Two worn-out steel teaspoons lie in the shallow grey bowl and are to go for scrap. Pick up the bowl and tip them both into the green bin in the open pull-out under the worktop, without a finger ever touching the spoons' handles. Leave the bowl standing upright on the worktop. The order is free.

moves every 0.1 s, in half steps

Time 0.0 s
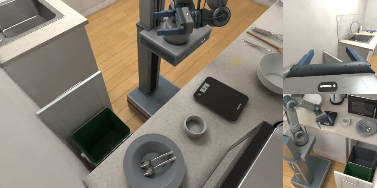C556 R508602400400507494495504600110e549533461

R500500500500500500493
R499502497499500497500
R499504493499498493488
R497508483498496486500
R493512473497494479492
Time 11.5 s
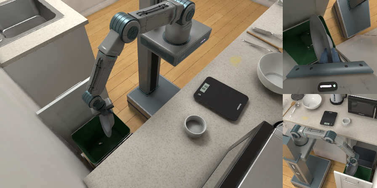C556 R448730372518596519588475541013e479608403

hold
R500490496498498504500
R498482490496496509500
R495466482492494518500
R493454477489492524500
R493440468487490529500
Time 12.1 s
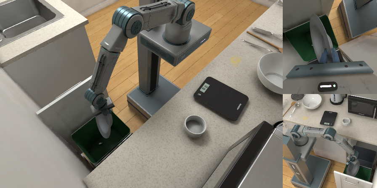C556 R447726370509598515588485545013e483599402

R493434468484488530500
R494430464481486531500
R493428466480486530500
R499424464478486529500
R501422463479486528500
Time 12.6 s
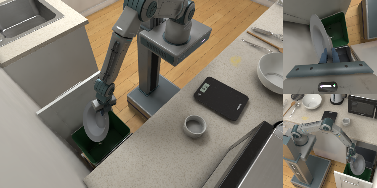C556 R445707360479598496581520556013e496581401

R506420463477486527500
R508418462475484526500
R515414463473482525500
R522412462472482522500
R531412457473480521500
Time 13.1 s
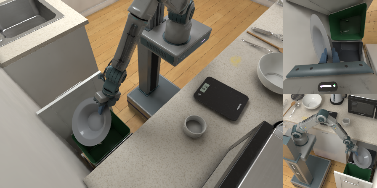C556 R447686349461587470564550559013e511565405

R539416454474478519500
R552424449475476517500
R563432443475474515500
R576442436475472515500
R583450433476470513500e532484506
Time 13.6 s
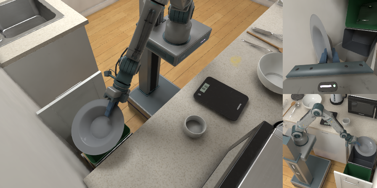C556 R460669337459573445545569558013e523556409

R589462431477470512500
R593472430480470511500
R599486428480468511500
R600498431481468509500
R594520438483470508500
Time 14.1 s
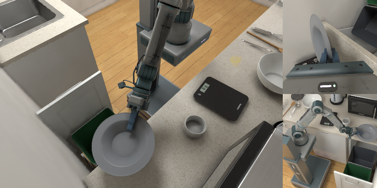C556 R487663316474556421519583553013e529557406

R589540444486472507500
R578556454491476505500
R561560466494480504500e496550456
R542550480495484502500e492542465
R527538488496490500500
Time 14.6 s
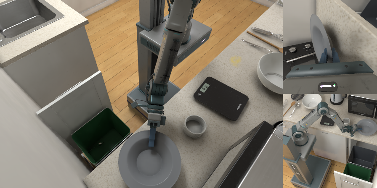C556 R505676305490550414505586550013e531569394

R517522492497494501500
R511512496
hold
R502498501496500498500
hold
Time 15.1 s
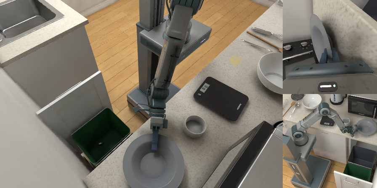C556 R508680304492550414504587550013e531572392

hold
R500500500498500499510
hold
hold
R499502502
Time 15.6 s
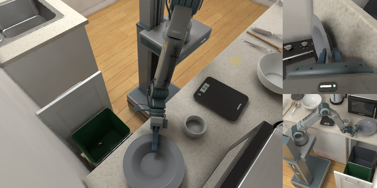C556 R508680304492549413504587549023e531572392

R498500504
R501496512
R503488523
R504474544
R506462564502500501540
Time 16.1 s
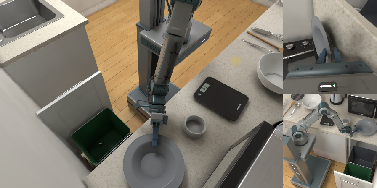C556 R508678307492549413505587549023e531569394

R507450580506500501540
R507444587512498499540
R505444581519498498516
R504448568521500498500
R505460546515500500500
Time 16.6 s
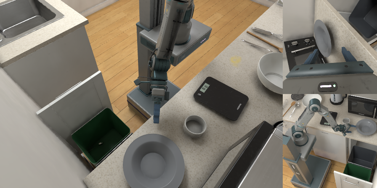C556 R510663329493559419505581558080e534551413

R503474528509500500500
R499488511
hold
R502500501
hold
hold
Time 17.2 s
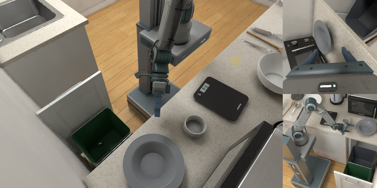C556 R510660333493562422505579562080e534547419

hold
R500502500
R499502497
hold
R500500500
hold
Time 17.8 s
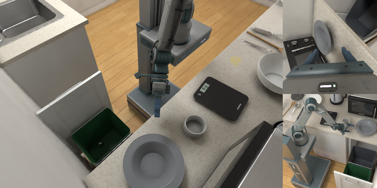C556 R510660333493562422505579562080e534547418

hold
hold
hold
hold
hold
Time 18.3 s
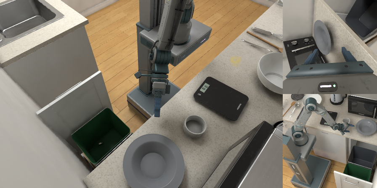C556 R510660333493562422505579562080e534547419

hold
hold
hold
hold
hold
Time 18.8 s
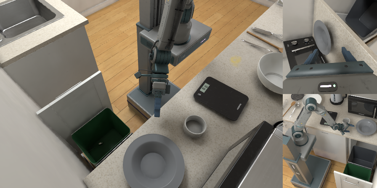C556 R510660333493562422505579562080e534547419

done
